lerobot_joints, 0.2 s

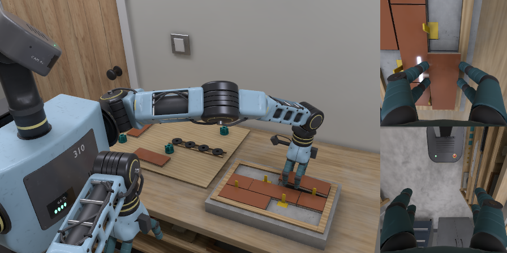R joints 91 23 -80 128 98 -98 15, 285 -20 211, 0 0 -100, 0 100 0, 112, tips 19 -66 131, 19 66 131, -19 66 131, -19 -66 131. L joints 103 10 128 61 -128 -67 -146, 483 526 74, -9 -3 -100, -1 100 -3, 52, tips 19 35 131, 19 -34 131, -19 -34 131, -19 34 131. Torso joints 748. Base. Camera 676 -406 832, -44 73 -52, 88 47 -7
{"right_j1.pos": 91.4, "right_j2.pos": 23.4, "right_j3.pos": -79.6, "right_j4.pos": 128.0, "right_j5.pos": 97.7, "right_j6.pos": -97.8, "right_j7.pos": 15.2, "right_grip.pos": 100, "right_thumb_x.pos": 18.6, "right_thumb_y.pos": -65.8, "right_thumb_z.pos": 131.2, "right_index_x.pos": 18.6, "right_index_y.pos": 65.7, "right_index_z.pos": 131.2, "right_middle_x.pos": -18.6, "right_middle_y.pos": 65.7, "right_middle_z.pos": 131.2, "right_ring_x.pos": -18.6, "right_ring_y.pos": -65.7, "right_ring_z.pos": 131.2, "left_j1.pos": 102.9, "left_j2.pos": 10.1, "left_j3.pos": 128.4, "left_j4.pos": 61.1, "left_j5.pos": -127.8, "left_j6.pos": -67.2, "left_j7.pos": -146.5, "left_grip.pos": 47, "left_thumb_x.pos": 18.6, "left_thumb_y.pos": 34.5, "left_thumb_z.pos": 130.7, "left_index_x.pos": 18.6, "left_index_y.pos": -33.9, "left_index_z.pos": 130.8, "left_middle_x.pos": -18.6, "left_middle_y.pos": -33.9, "left_middle_z.pos": 130.9, "left_ring_x.pos": -18.6, "left_ring_y.pos": 34.5, "left_ring_z.pos": 130.9, "t1.pos": 748.0, "forward.pos": 0.0, "left.pos": 0.0, "turn_left.pos": 0.0}

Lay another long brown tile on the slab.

{"right_j1.pos": 91.4, "right_j2.pos": 23.4, "right_j3.pos": -79.6, "right_j4.pos": 127.9, "right_j5.pos": 97.7, "right_j6.pos": -97.8, "right_j7.pos": 15.2, "right_grip.pos": 100, "right_thumb_x.pos": 18.6, "right_thumb_y.pos": -65.8, "right_thumb_z.pos": 131.2, "right_index_x.pos": 18.6, "right_index_y.pos": 65.7, "right_index_z.pos": 131.2, "right_middle_x.pos": -18.6, "right_middle_y.pos": 65.7, "right_middle_z.pos": 131.2, "right_ring_x.pos": -18.6, "right_ring_y.pos": -65.7, "right_ring_z.pos": 131.2, "left_j1.pos": 101.9, "left_j2.pos": 10.3, "left_j3.pos": 128.5, "left_j4.pos": 60.3, "left_j5.pos": -127.3, "left_j6.pos": -67.2, "left_j7.pos": -146.3, "left_grip.pos": 33, "left_thumb_x.pos": 18.6, "left_thumb_y.pos": 20.2, "left_thumb_z.pos": 128.3, "left_index_x.pos": 18.6, "left_index_y.pos": -9.3, "left_index_z.pos": 125.0, "left_middle_x.pos": -18.6, "left_middle_y.pos": -9.6, "left_middle_z.pos": 125.1, "left_ring_x.pos": -18.6, "left_ring_y.pos": 9.2, "left_ring_z.pos": 124.9, "t1.pos": 748.0, "forward.pos": 0.0, "left.pos": 0.0, "turn_left.pos": 0.0}
